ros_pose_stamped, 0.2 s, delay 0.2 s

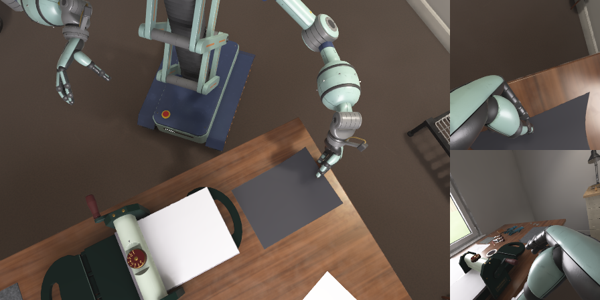R 563 -48 1063, 47 68 -57, 87 -48 14, 96, tips 15 -12 123, 21 106 124, 4 106 125, -13 107 122. L 522 668 811, 82 -29 -50, 38 -39 84, 0, tips 15 -39 125, 17 -51 125, 6 -45 63, -10 -43 56. Camera 873 451 1908, -29 -9 -95, -31 95 0
right_pose: {position: {x: 0.5629, y: -0.0484, z: 1.0634}, orientation: {x: -0.747, y: -0.477, z: -0.428, w: 0.179}}
right_gripper: {position: 0.0960}
right_thumb: {thumb_x: 0.0149, thumb_y: -0.0120, thumb_z: 0.1231}
right_index: {index_x: 0.0211, index_y: 0.1056, index_z: 0.1242}
right_middle: {middle_x: 0.0039, middle_y: 0.1063, middle_z: 0.1253}
right_ring: {ring_x: -0.0126, ring_y: 0.1067, ring_z: 0.1216}
left_pose: {position: {x: 0.5219, y: 0.6679, z: 0.8113}, orientation: {x: 0.762, y: 0.413, z: 0.335, w: 0.369}}
left_gripper: {position: 0.0000}
left_thumb: {thumb_x: 0.0146, thumb_y: -0.0395, thumb_z: 0.1252}
left_index: {index_x: 0.0167, index_y: -0.0506, index_z: 0.1253}
left_middle: {middle_x: 0.0061, middle_y: -0.0446, middle_z: 0.0630}
left_ring: {ring_x: -0.0100, ring_y: -0.0429, ring_z: 0.0557}

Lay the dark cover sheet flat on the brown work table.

right_pose: {position: {x: 0.5628, y: -0.0485, z: 1.0634}, orientation: {x: -0.746, y: -0.477, z: -0.428, w: 0.179}}
left_pose: {position: {x: 0.5200, y: 0.6694, z: 0.8027}, orientation: {x: 0.763, y: 0.414, z: 0.335, w: 0.368}}
left_gripper: {position: 0.0129}
left_thumb: {thumb_x: 0.0148, thumb_y: -0.0277, thumb_z: 0.1237}
left_index: {index_x: 0.0145, index_y: -0.0702, index_z: 0.1258}
left_middle: {middle_x: 0.0061, middle_y: -0.0431, middle_z: 0.0736}
left_ring: {ring_x: -0.0099, ring_y: -0.0402, ring_z: 0.0662}
